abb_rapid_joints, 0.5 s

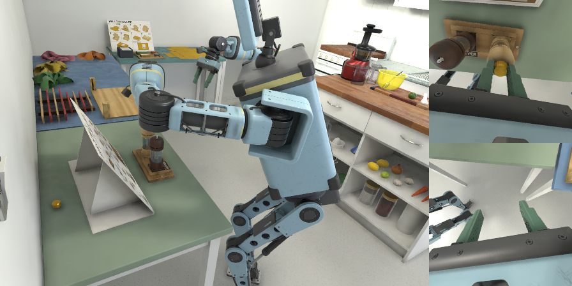R joints 142 87 -98 127 -69 75 -19, 404 -324 241, 25 42 -87, 86 -51 0, 66. L joints 120 18 -87 87 -87 95 -77, 525 51 171, 0 0 -100, 55 -84 0, 24. Torso joints 403. Base. Camera 129 1024 678, 11 -87 -49, -98 -18 11
T_ROB_R: MoveAbsJ [142.0,87.3,-98.3,126.7,-69.4,75.1,-18.9], vmax, fine, tool0;
T_ROB_R: g_MoveTo 65.8;
T_ROB_L: MoveAbsJ [119.9,18.0,-86.6,87.1,-87.4,94.6,-77.5], vmax, fine, tool0;
T_ROB_L: g_MoveTo 24.1;
Set_torso [403.3];
Set_base [0.0,0.0,0.0];

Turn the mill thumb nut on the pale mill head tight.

T_ROB_L: MoveAbsJ [118.7,18.1,-85.1,87.2,-88.5,95.4,-145.7], vmax, fine, tool0;
T_ROB_L: g_MoveTo 0.0;
Set_base [0.1,-0.1,0.0];
